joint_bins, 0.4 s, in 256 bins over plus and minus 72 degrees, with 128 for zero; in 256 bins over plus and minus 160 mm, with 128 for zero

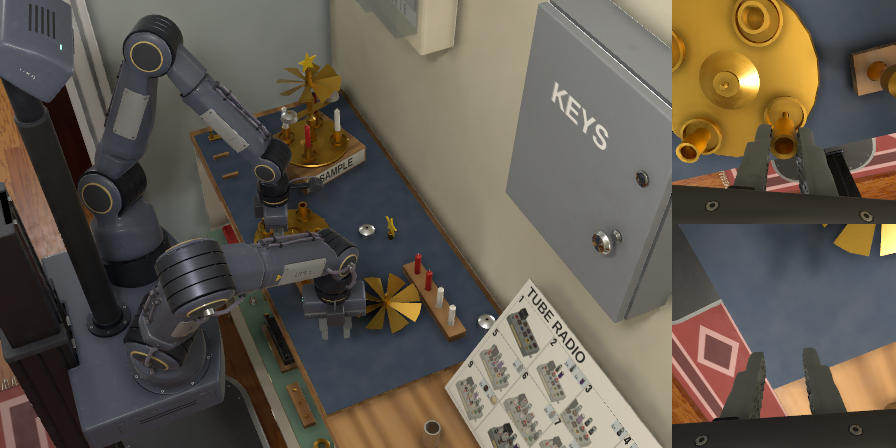R joints 41 13 43 119 -35 57 -48, 362 -262 135, 0 1 -100, 94 -34 0, 29. L joints -39 33 -13 116 -16 42 20, 362 54 86, -1 1 -100, -34 -94 0, 19. Torso joints 499. Base. Camera 34 -1103 1386, 26 64 -73, 92 -40 -3

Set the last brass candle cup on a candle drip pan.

128 128 128 128 128 128 128 68 128 129 128 128 128 128 129 27 128 128 128 128
